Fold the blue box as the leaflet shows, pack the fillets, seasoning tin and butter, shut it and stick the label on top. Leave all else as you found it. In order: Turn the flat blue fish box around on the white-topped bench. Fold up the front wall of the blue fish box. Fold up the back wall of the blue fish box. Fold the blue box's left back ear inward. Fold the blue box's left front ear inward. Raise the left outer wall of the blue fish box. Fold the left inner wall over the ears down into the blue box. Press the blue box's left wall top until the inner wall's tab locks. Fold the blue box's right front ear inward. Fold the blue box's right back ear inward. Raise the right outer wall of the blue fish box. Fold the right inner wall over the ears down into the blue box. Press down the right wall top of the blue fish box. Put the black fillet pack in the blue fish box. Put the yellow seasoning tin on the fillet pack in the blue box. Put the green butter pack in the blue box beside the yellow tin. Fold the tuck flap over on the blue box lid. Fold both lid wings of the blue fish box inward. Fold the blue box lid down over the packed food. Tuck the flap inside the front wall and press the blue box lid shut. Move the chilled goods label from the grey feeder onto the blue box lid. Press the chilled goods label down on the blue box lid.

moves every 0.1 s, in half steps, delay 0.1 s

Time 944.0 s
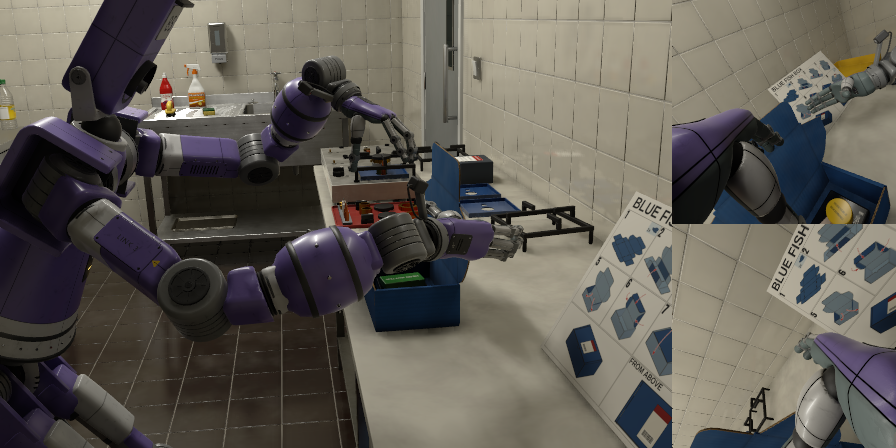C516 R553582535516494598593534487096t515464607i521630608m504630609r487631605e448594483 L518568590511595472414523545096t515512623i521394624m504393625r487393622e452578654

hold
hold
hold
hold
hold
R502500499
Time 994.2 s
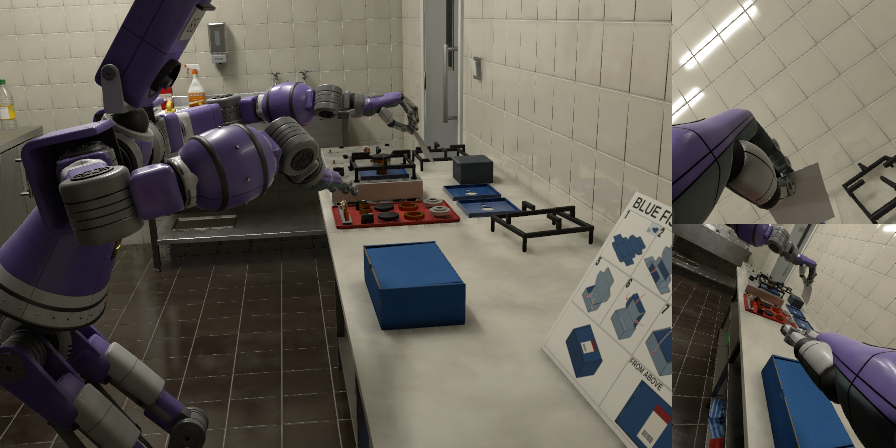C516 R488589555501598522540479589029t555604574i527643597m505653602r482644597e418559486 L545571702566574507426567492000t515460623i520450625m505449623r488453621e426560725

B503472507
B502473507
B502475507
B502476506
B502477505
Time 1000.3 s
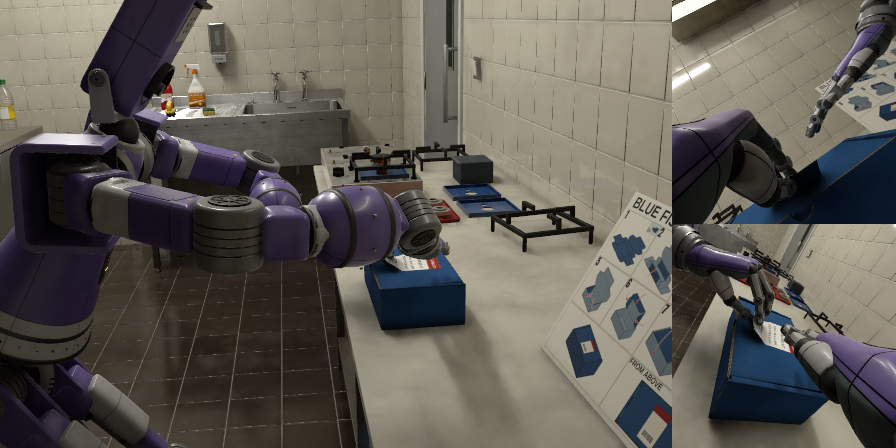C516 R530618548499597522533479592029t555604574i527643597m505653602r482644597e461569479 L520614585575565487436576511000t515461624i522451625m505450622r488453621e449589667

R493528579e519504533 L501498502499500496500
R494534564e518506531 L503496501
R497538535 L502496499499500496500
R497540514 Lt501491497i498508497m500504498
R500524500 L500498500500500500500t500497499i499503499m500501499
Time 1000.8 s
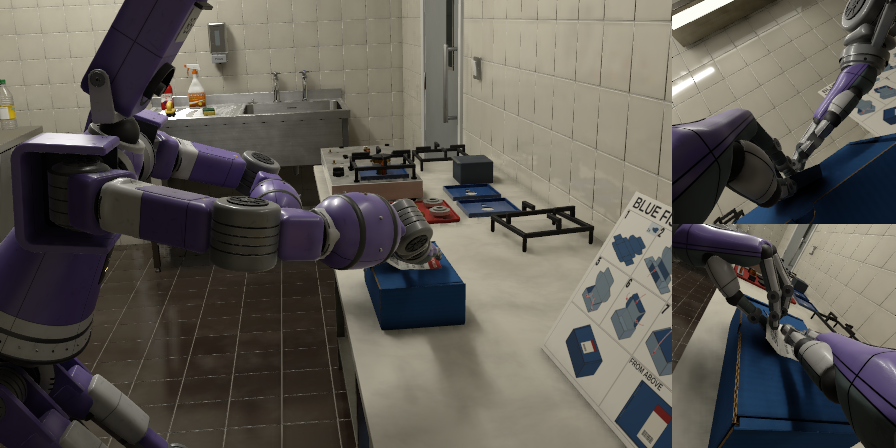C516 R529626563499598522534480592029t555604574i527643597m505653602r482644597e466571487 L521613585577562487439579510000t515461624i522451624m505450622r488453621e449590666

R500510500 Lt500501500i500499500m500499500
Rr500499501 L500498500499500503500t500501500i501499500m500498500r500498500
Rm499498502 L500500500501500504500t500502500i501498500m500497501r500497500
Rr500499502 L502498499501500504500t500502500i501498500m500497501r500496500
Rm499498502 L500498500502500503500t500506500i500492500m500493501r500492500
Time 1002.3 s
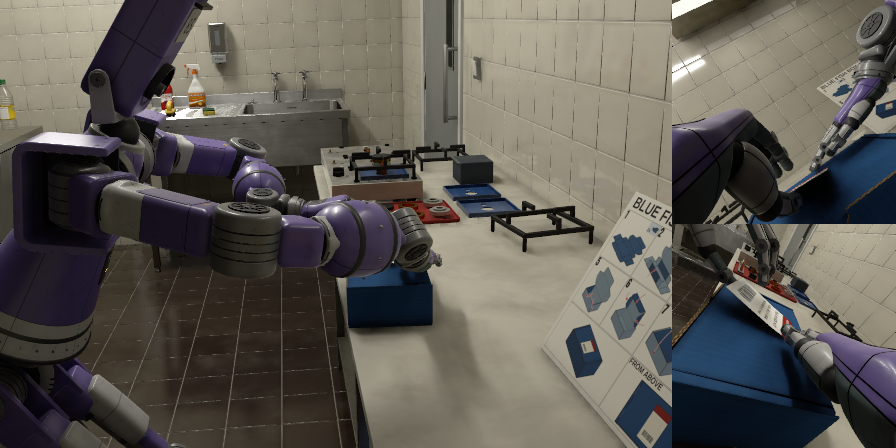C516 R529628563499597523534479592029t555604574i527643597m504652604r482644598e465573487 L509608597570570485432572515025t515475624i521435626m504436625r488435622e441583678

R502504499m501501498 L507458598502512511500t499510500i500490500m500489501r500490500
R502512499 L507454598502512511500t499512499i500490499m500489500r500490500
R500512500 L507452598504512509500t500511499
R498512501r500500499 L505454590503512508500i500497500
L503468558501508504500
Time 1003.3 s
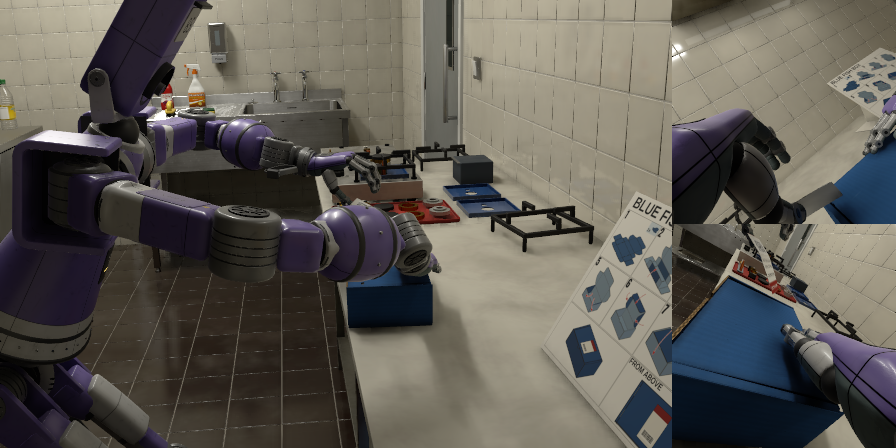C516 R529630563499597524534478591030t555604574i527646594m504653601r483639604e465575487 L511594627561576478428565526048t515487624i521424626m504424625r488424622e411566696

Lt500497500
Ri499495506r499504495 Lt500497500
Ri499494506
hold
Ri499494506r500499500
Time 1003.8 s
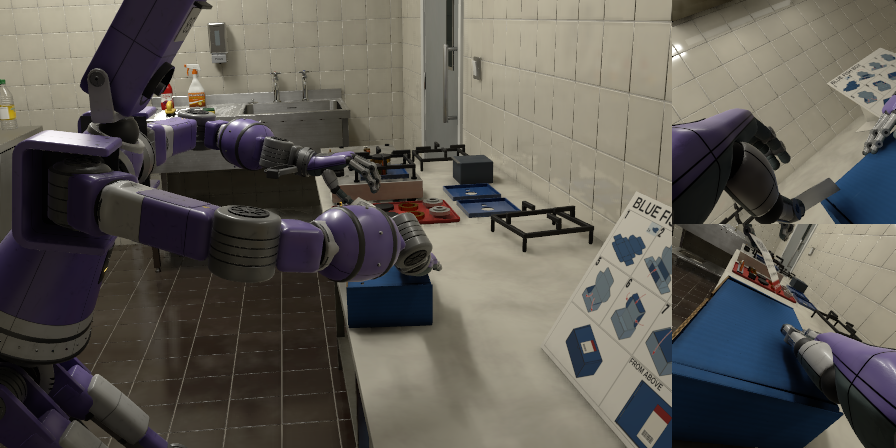C516 R529630563499597524534478591030t555604574i527645595m505653602r483642601e465575487 L511594627561576478428565526044t515482625i521424626m504424625r488424622e411566696

R500506500r500503496
R500500500r500503496 L504498485500496500500t500500499
R500486500 L509492448499484498500e557498484
R499472498i499494507 L513488415499476496500
R499464496i499495506 L515486399499474496500t500501500
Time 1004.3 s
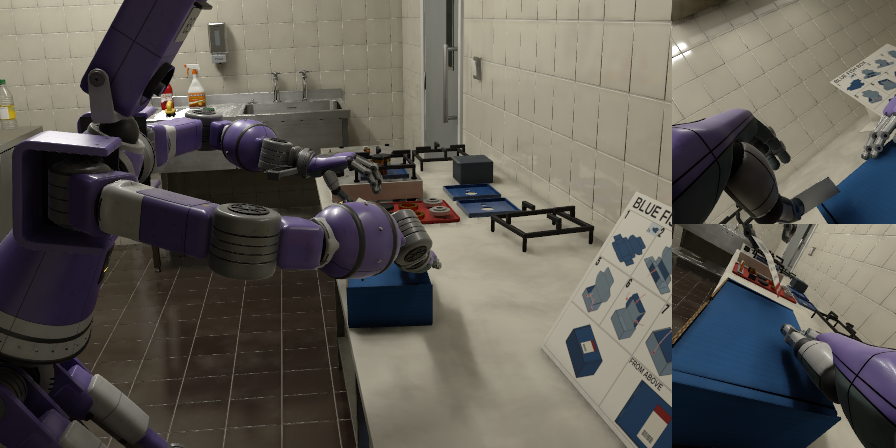C516 R529628563499597523534479592028t555604574i526641599m505653602r483642602e465574487 L512594621563576482427565520043t515482624i521424626m504424625r488424622e415566695

R496462491i500501499 L516492398499476496500
R487464477500502500500i501504496e487472473 L516502401501480497500e621512418
R479470461500504500500i501505495 L517510402500484500500e609512411
R473478448500506500500 L516518408500486500500e592516410
R468484444500506500500 L511528426500490500500e566524423
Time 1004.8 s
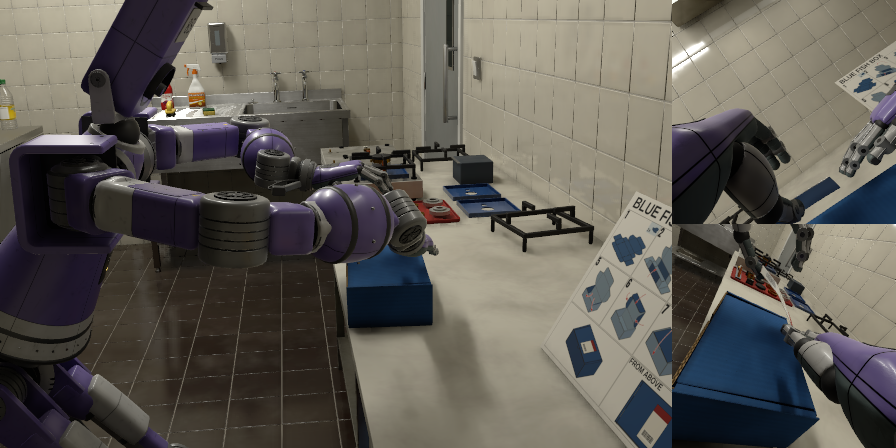C516 R526619557500597522536479591029t555604574i527643598m505653602r483642602e463568481 L516593596566575493426567507044t515483624i521424626m504424625r488424622e446568677

R466486446500506500500 L501542458501494497500e534530454
R465486447500506500500 L492552488t500500501e507532486
R461488449498506501500 L482552502499500496500e494534499
R465492466498506501500 L479548502500500493500e492534503
R477504501 L481544500501500490500e493534500
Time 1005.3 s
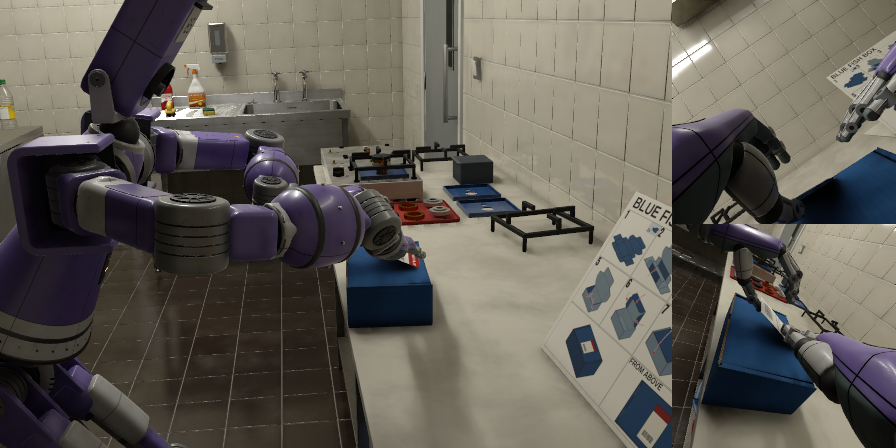C516 R517616543501598522541479589029t555604574i527644597m505653602r483642602e452565468 L515604588569573496427569504044t515483625i521424626m504424625r488424622e454576666

R487512528501502502500 L487538502500500493500
R495510525 L494520502499500496500
hold
R500500500 Lt500500499
hold
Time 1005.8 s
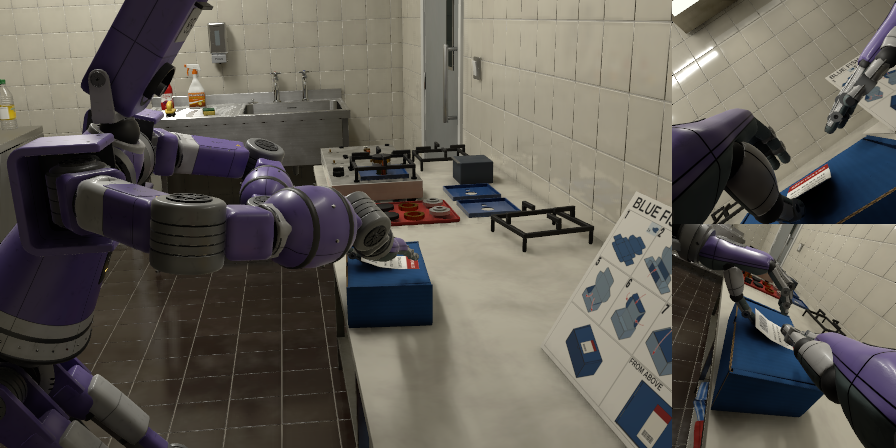C516 R515617547501597522542479588029t555604574i527644597m505653602r483642602e450564467 L513610588572569496431572504044t515483625i521424626m504424625r488424622e453582666

hold
Lt500499500
R499506517 L500500500
R501514552 L497502502499498496500
R503522584 L496502505500496493500
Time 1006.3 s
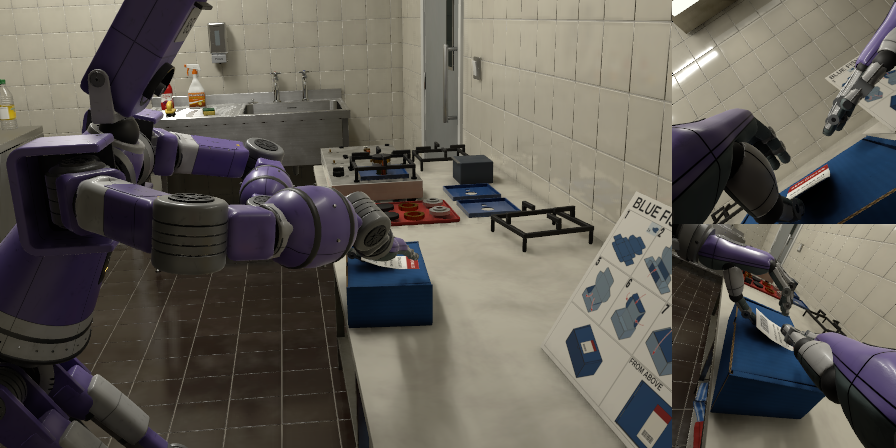C516 R515618549501597522542479588029t555604574i527644597m505653602r483642602e451565467 L513610588572569496431572504043t515482624i521424626m504424625r488424622e453582666

R502524597 L496504505500496493500
R501524581e539496548 L495502503499498496500
R502526542
R501528512
R499530498
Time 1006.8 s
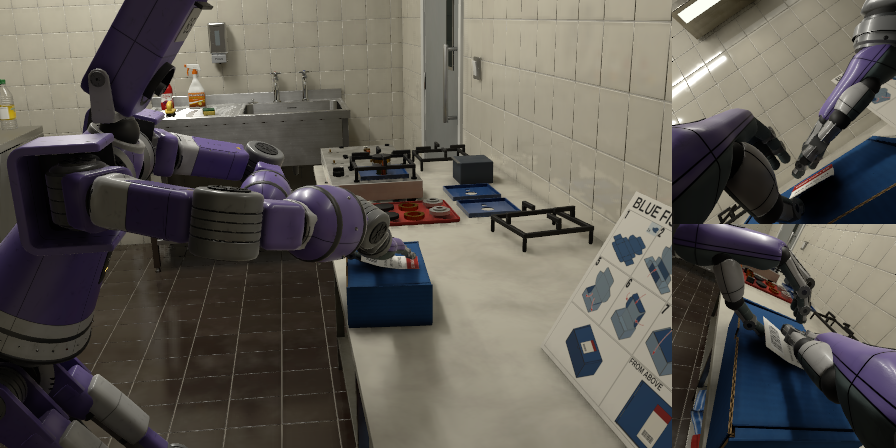C516 R515625567501598522543480588029t555604574i527644597m505653602r483642602e461565478 L512610589575566497434575502043t515482624i521424626m504424625r488424622e452584665

R499530498
R500530500r499503496
R499530498
R499524498m499500501r498500499
hold
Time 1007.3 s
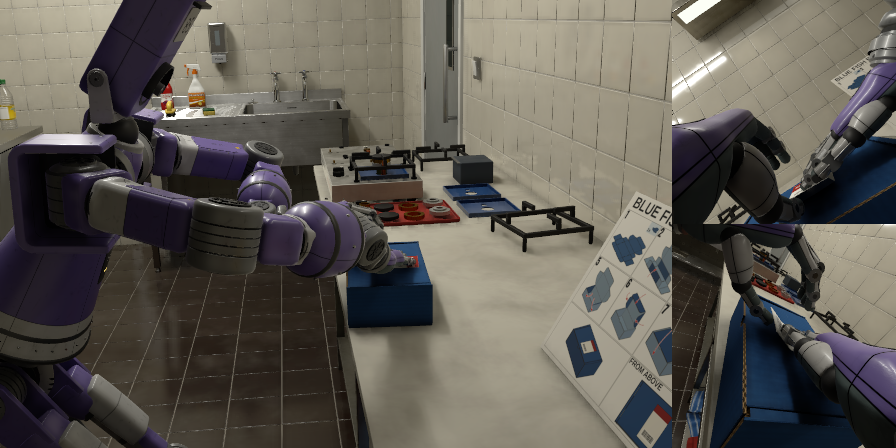C516 R515630566504597525542476588031t555604574i527644597m505656598r484647595e460569478 L511610589575566497434575502043t515482624i521424626m504424625r488424622e452584665

Rr498496504
Rm499496505r498496504
Rm499495506r497495504
Ri500499500m499495506r497495503
Rr497498500 L504502502
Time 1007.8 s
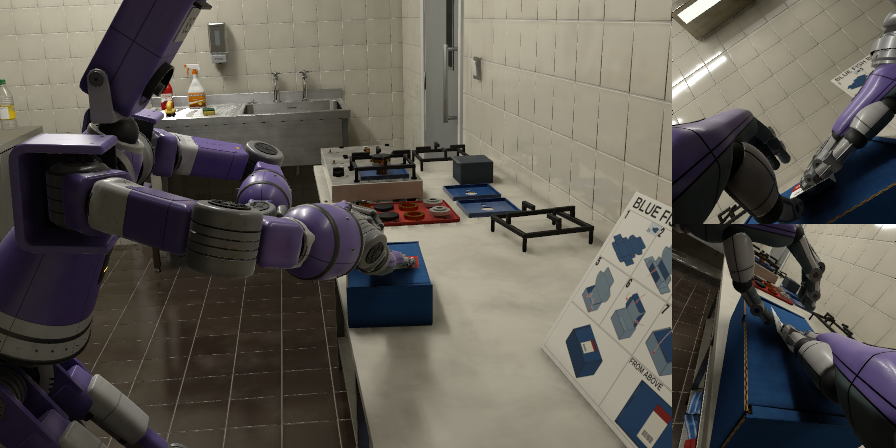C516 R515630567504597525542475587031t555604574i527644597m505656599r483646596e460570478 L511610589575566497434575502043t515482624i521424626m504424625r488424622e452584665

Rr497497500
Rr497499499
Ri500499501m499493508r497498501
Rr498498502
Ri500499502m499492509
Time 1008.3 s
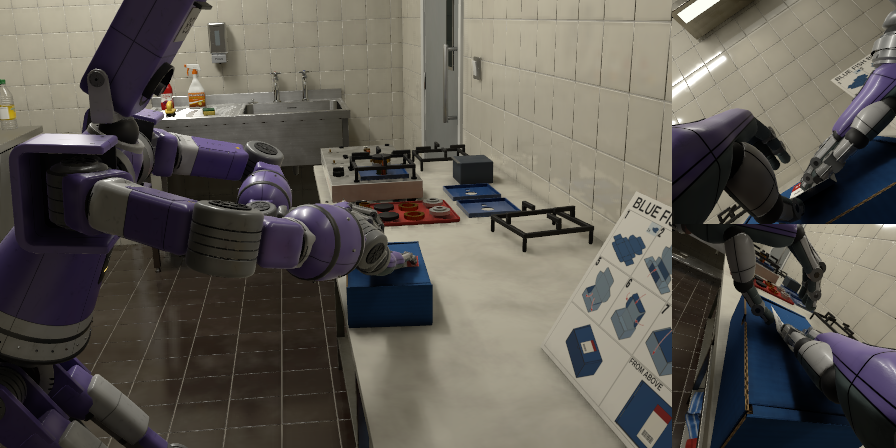C516 R515630567504597525542476587031t555604574i527644596m504657598r481647592e460570478 L512611589575566497434575502043t515482624i521424626m504424625r488424622e452584665

Rr499497504 L494500502
Rm499491510r500497504 L482498502501498502500
Rm499490511r500497505 L475496502499498503500
L475496502499500503500
Rm499489511r500497505 L475496502501500504500e499494506
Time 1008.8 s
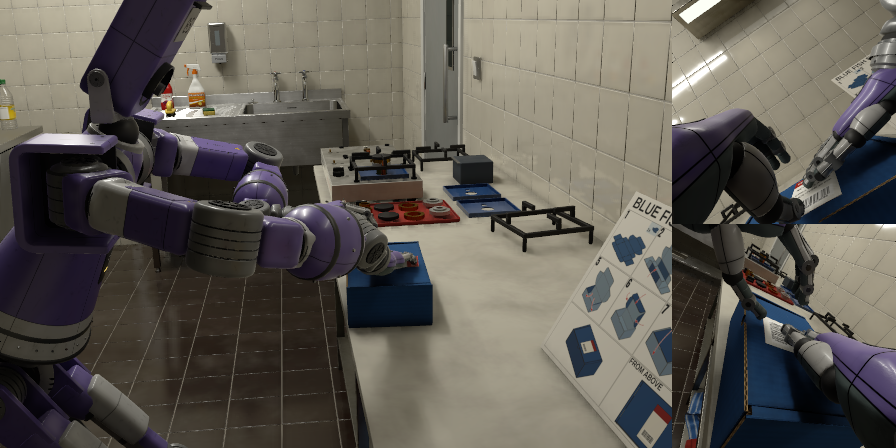C516 R515630567504597525542475587030t555604574i527644597m504656599r481646594e460570478 L508610590574567498433574502043t515482624i521424626m504424625r488424622e452584666

Rm499489512 L476498504e499494503
Rr501496505 L484498501
Rm499489512r501496505
Rm499488512
Rr501496505
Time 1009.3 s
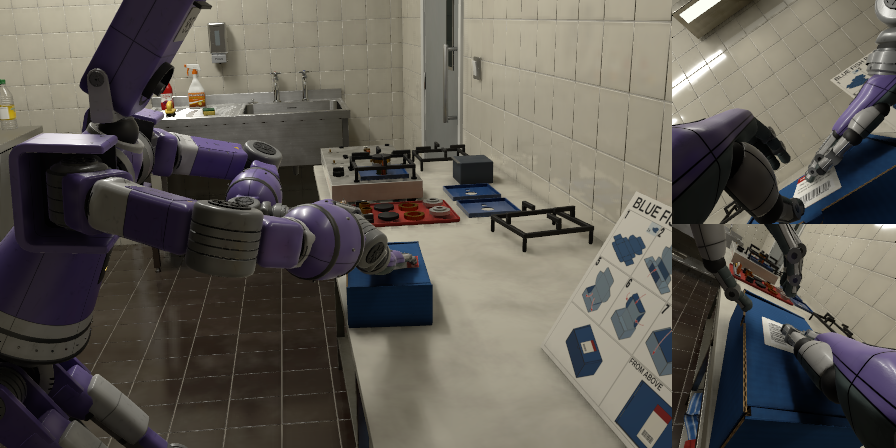C516 R515630567504597526542475587030t555604574i527643597m505655600r482646596e460570478 L503609590573568498432573502043t515482624i521424626m504424625r488424622e451584667

R499514498r501496506 L500500500
R499496498r501496506 L485502503499502503500
R494476499i500500499m499488512 L467504508501504504500
R468468502492498506500r500497503e498458494 L459506510501504504500
R439472502r500500499e487452480 L458508509499504503500e488502515
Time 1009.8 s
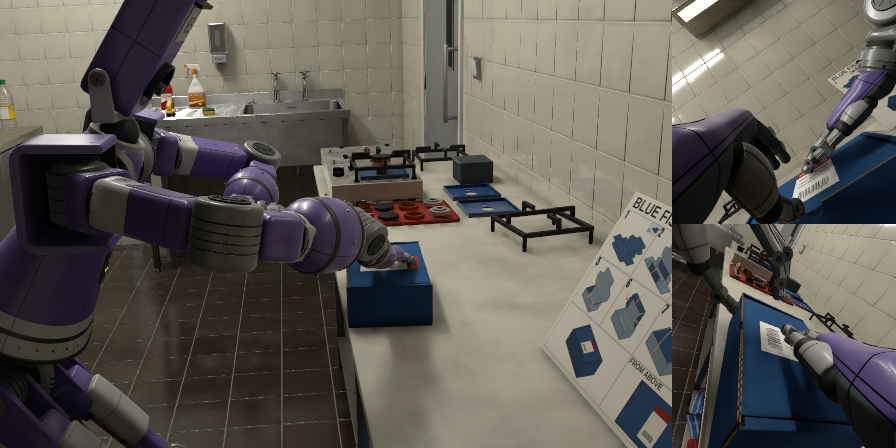C516 R515626567503597524542477588026t555604574i527643597m504647608r483642601e460568478 L499610591572569497431572503043t515482624i521424626m504424625r488424622e450584668

R440496499m500497502r500503496e485470481 L462518504499504503500
R461520499m500506495r500504496e492494491 L469528501
R483542499m501509492e500512500 L477540498
R493548500m501508493r500503496 L482542498
R498536501m501502498r500502497 L487528499
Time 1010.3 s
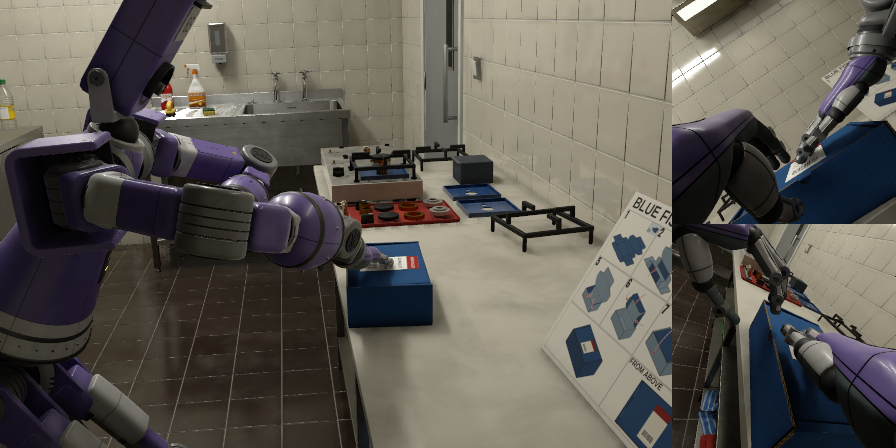C516 R504629567502597523542478588029t555604574i527643596m504654602r483645598e458563474 L491617592571570495430571505043t515482624i521424626m504424625r488424622e447587670

R498522501m500501499r499500500 L494510499
Ri500501500m500499501r499498503
Ri500501500m500498502r499497504
R500508500i500499502r499496505
R500490500m500496505r499495506
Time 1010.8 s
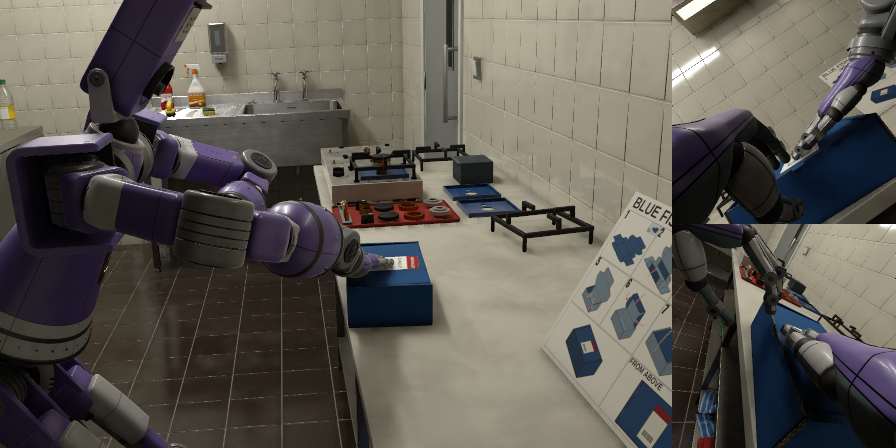C516 R504631567503597525542476588033t555604574i527646594m505658596r483649592e457565474 L489619591571570496430571505043t515482624i521424626m504424625r488424622e447590669

R500468500i499497503m500495505r499495506
R502452499i500498502m500495505r499495506
R501442494m500497503r500497503 L500500500
R499444469i500501499m500500501r501500500e476476475
R500452442m500500501e461486459
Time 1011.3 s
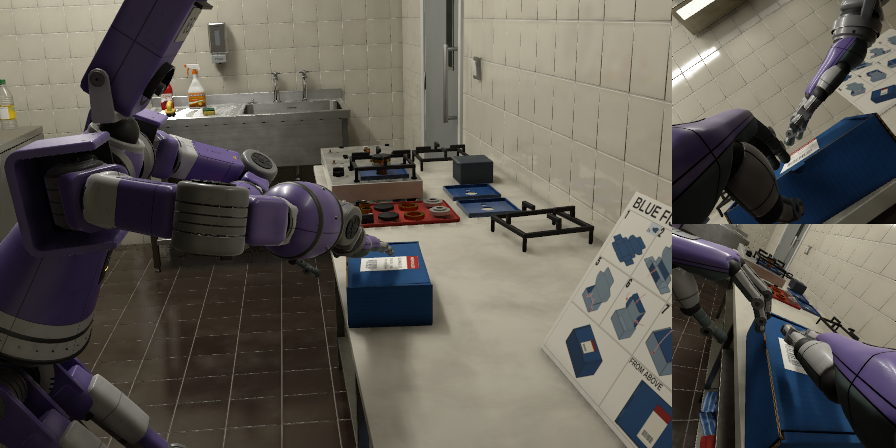C516 R504621566501597522542479589028t555604574i527643598m505652602r482643599e457561473 L490619591571570495430571505043t515482624i521424626m504424625r488424622e447590669

R501460422m500501500e450494449
R497470413500502500500r500501499 L502504499
R490466416497512499500 L521500496
R478468423496522501500 L544502490
R472470429493528500500 L556504487
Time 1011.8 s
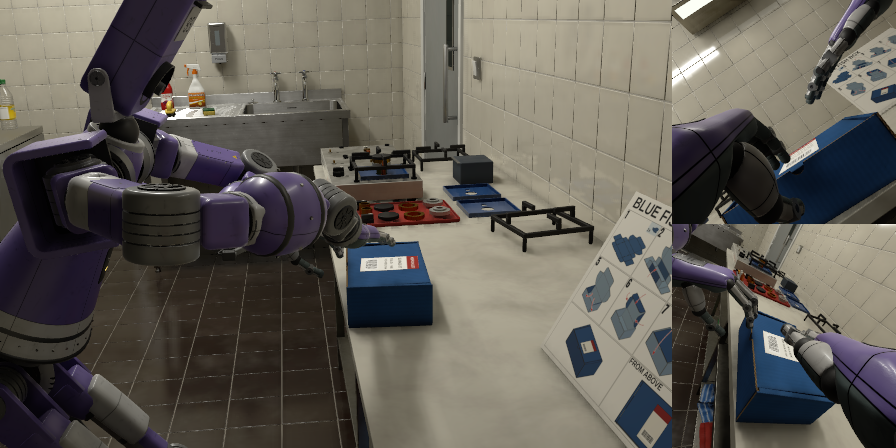C516 R503611546503598521547480586029t555604574i527644597m505654602r482645597e444560461 L492619591571570496430571505043t515482624i521424626m504424625r488424622e447589669

R473472434493530500500 L556504487e518488488
R472474444494528499500 L549502491
R472478454494526499500 L543502496
R471480459494526499500 L540500500
R473482463493526500500 L539500501t500499500
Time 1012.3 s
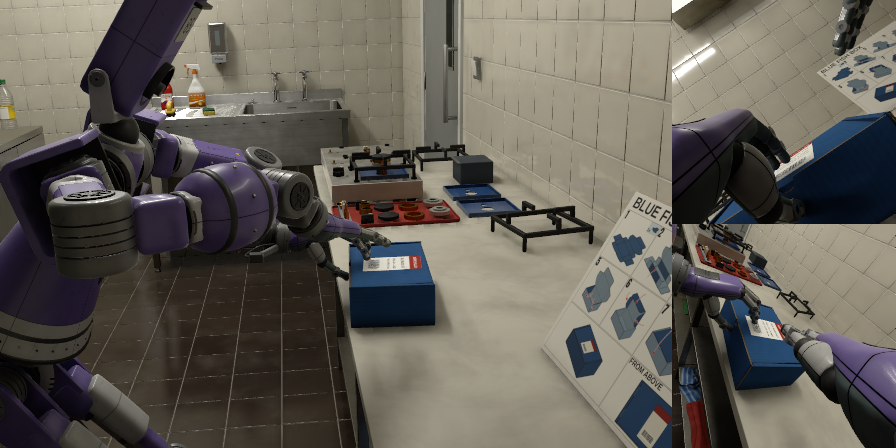C516 R495604531509599514567483573029t555604574i527644597m505654602r482645597e426559452 L505620588571571496430571505044t515483624i521424626m504424625r488424622e450587666

R476482463493524500500 L542502501e508488497
R477484465494524499500 L539502501
R485490477497516499500 L527502501500502500500t500498500
R493496490 Lt500497500
L503502501500500500500
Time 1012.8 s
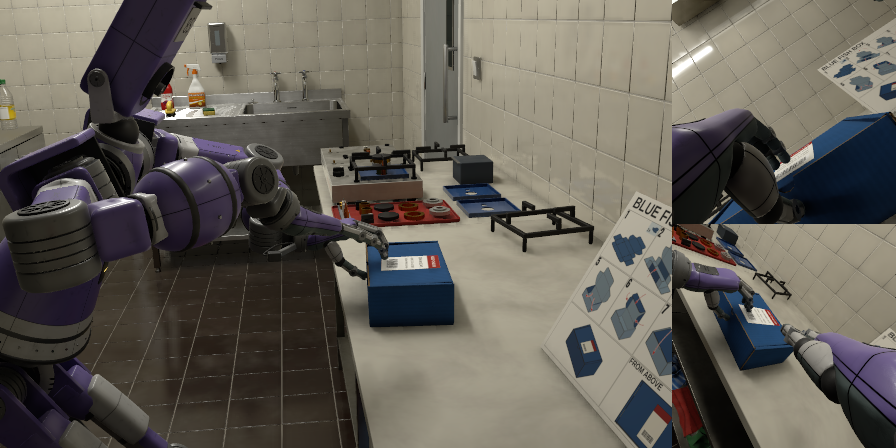C516 R490600523512599509579485560029t555604574i527644597m505654602r482645597e415561448 L513620588570571495429571505044t515483624i521424626m504424625r488424622e452585665

hold
Lt500498500
L498498501
L472486519500504500500
L442470539500508500500
L440458559501512502500t500501500e440458580
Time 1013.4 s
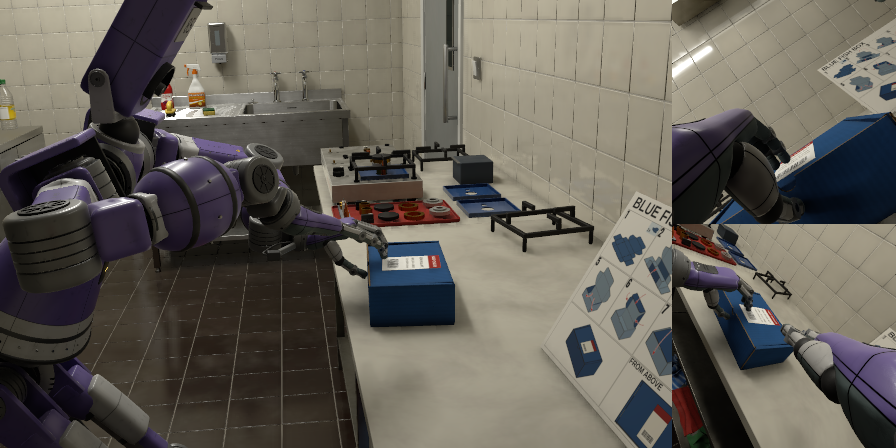C516 R490601522511599509579486560029t555604574i527644597m505654602r482645597e415561448 L511619590570571494429571505042t515481624i521424626m504424625r488424622e450585667

L459450573501516504500e422440588
L488448580502518506500e405432589
L508450584502520506500e394436580
L516452583502520506500
L515450584503520508500
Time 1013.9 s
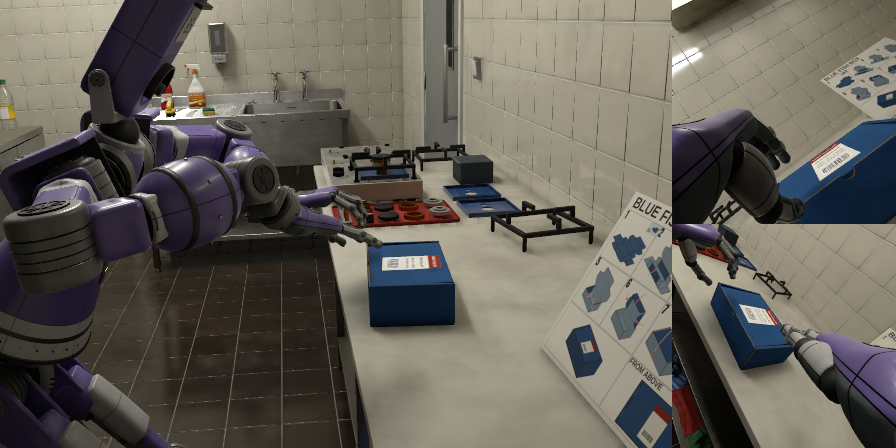C516 R490601523511599509579486560029t555604574i527644597m505654602r482645597e415561448 L504607608567573486429568516043t515482624i521424626m504424625r488424622e430571688

L516448585503520508500
L516450585500520507500
L513456573500518507500
L510462563501514504500
L510466551501512504500
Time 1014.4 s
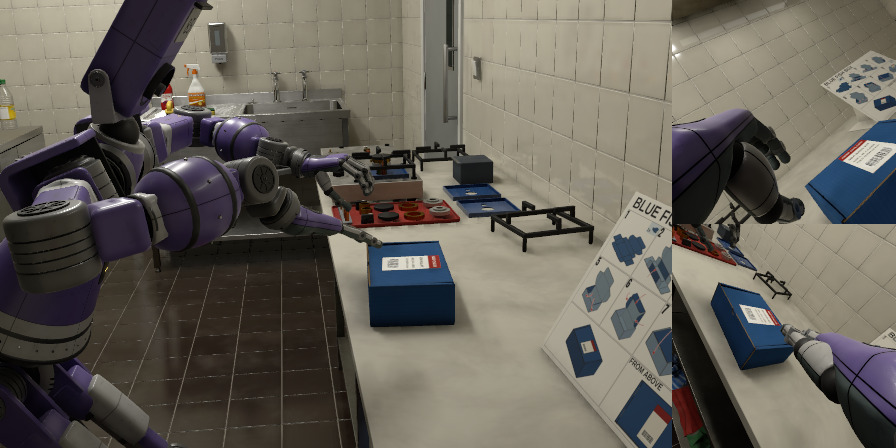C516 R490600523511599509579486560029t555604574i527644597m505654602r482645597e415561448 L507595629558578476428563530043t515482624i521424626m504424625r488424622e407563697

Re500502500 L508476538499510503500e484480501
hold
hold
L499502498
hold
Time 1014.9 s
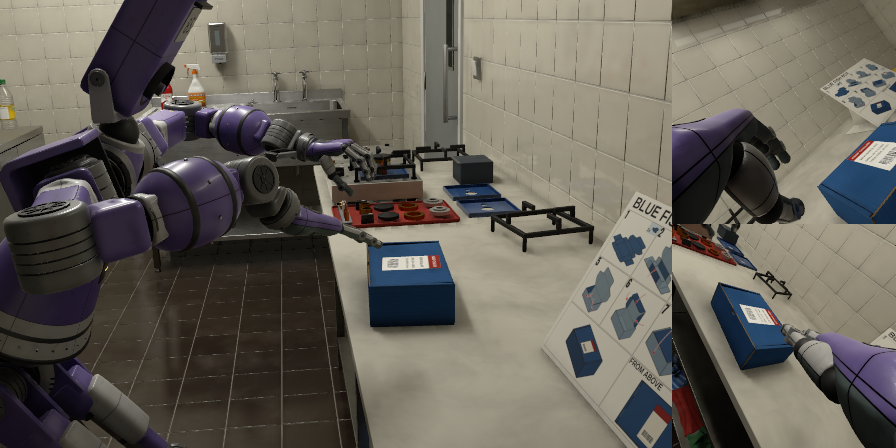C516 R490601523511599509579486560029t555604574i527644597m505654602r482645597e415561448 L509590636555579472429562534043t515482624i521424626m504424625r488424622e403560698

hold
hold
hold
hold
L497500499
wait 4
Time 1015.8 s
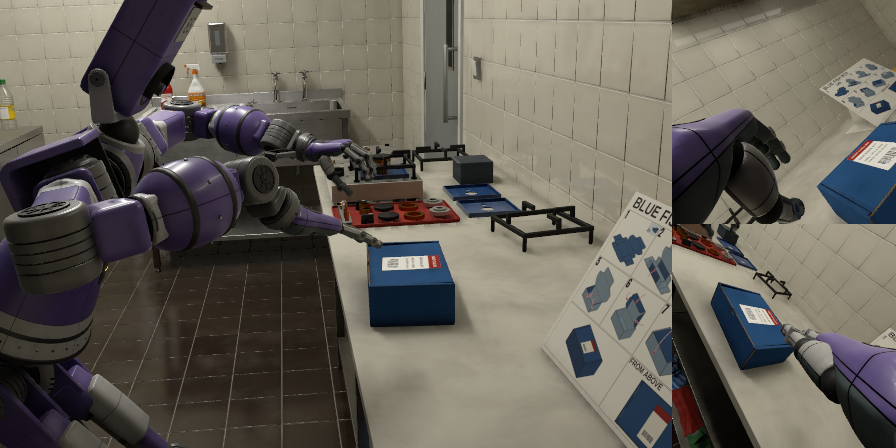C516 R490600523511599509579486560029t555604574i527644597m505654602r482645597e415561448 L508590636555579473429562534043t515482624i521424626m504424625r488424622e402560698

hold
hold
hold
hold
hold
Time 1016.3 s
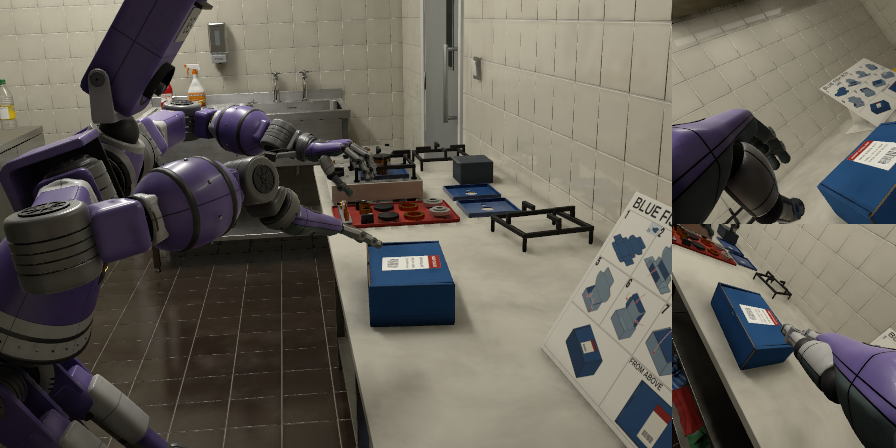C516 R490600523511599509579486560029t555604574i527644597m505654602r482645597e415561448 L508590636555579473429562534043t515482624i521424626m504424625r488424622e402560698

hold
hold
hold
hold
hold
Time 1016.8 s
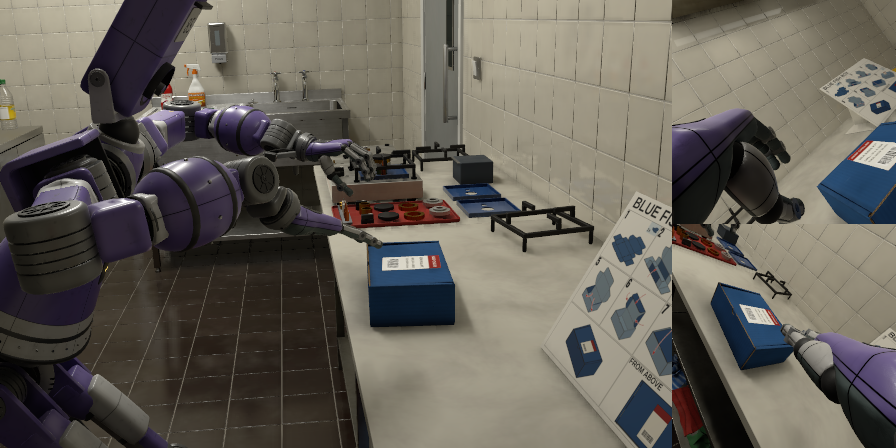C516 R490600523511599509579486560029t555604574i527644597m505654602r482645597e415561448 L508590636555579473429562534043t515482624i521424626m504424625r488424622e402560698

done
